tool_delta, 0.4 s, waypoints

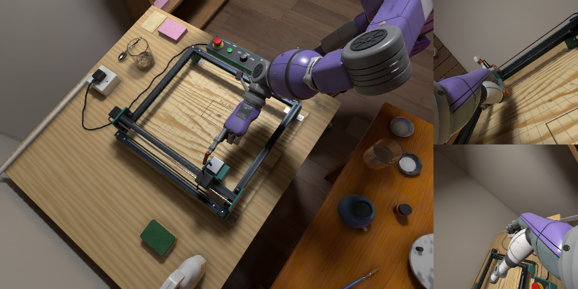R -84 505 741, -31 14 -94, -94 12 33, 96, tips 15 -12 123, 21 106 124, 4 106 125, -13 107 122. L -48 742 268, -26 89 -38, 50 46 73, 0, tips 27 -83 87, 27 -147 93, 5 -40 64, -10 -38 59. Camera 1609, -11 94 33, 99 12 0

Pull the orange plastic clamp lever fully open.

R501500500 L501486494500500500500t500500500i499502501m500500500r500500500
